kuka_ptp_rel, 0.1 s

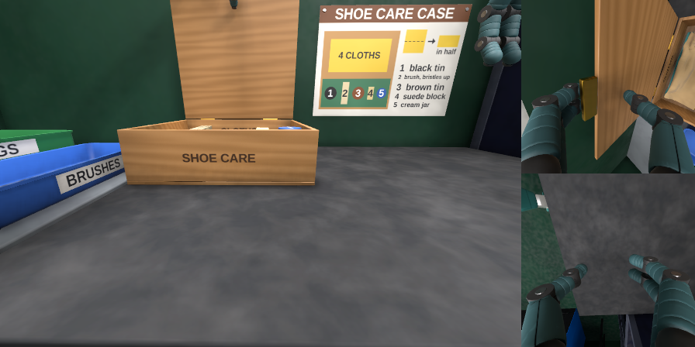R joints 137 96 -83 117 114 -98 53, 431 -293 190, 0 0 -100, 100 -2 0, 59, tips 0 -39 145, 12 38 147, -12 38 147. L joints 142 37 -68 48 -115 79 -138, 775 61 382, 77 0 -64, -64 0 -77, 44, tips 0 31 146, 12 -30 147, -12 -30 147. Torso joints 328. Base. Head 0 17. Camera 181 0 124, 96 0 -29, 0 -100 0

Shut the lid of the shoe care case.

R: PTP_REL {A1 -0.02, A2 -0.04, A3 -0.02, A4 -0.06, A5 -0.02, A6 0.01, A7 -0.03}
R: GRIP(59.8)
L: PTP_REL {A1 -0.01, A2 -0.06, A3 0.00, A4 -0.14, A5 0.01, A6 -0.05, A7 -0.07}
L: GRIP(43.8)
SET_base({forward -4.2, left 0.0, turn_left 0.00})
